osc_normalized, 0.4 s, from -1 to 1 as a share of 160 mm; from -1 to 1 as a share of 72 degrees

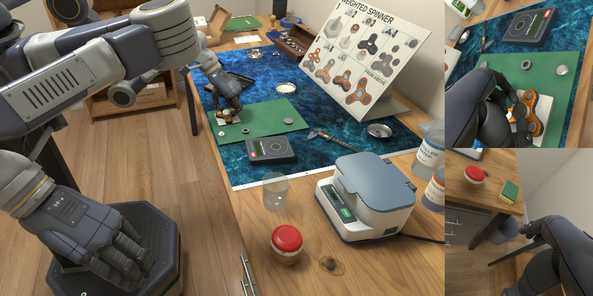R 267 -471 187, 0 0 -100, 94 -34 0, 96, tips 15 -12 123, 21 106 124, 4 106 125, -13 107 122, -28 104 102. L 489 105 30, 0 1 -100, -80 59 1, 12, tips 18 -27 107, 17 -65 108, 6 -43 64, -10 -41 57, -21 -41 52. Base. Camera 429 -732 594, 3 76 -65, 100 -9 -5

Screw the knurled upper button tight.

[0.000, 0.000, 0.000, 0.000, 0.000, 0.000, -1.00, 0.000, 0.000, 0.000, 0.000, 0.000, 0.000, 0.000, 0.000, 0.000, 0.000, 0.000, 0.000, 0.000, 0.000, 0.000, 0.001, -0.006, -0.002, 0.000, -0.003, -0.630, 1.00, 0.000, 0.000, 0.000, 0.000, 0.000, 0.000, 0.000, -0.006, -0.005, -0.004, -0.007, -0.006, -0.004, -0.005, -0.006, 0.000, 0.000, 0.000]
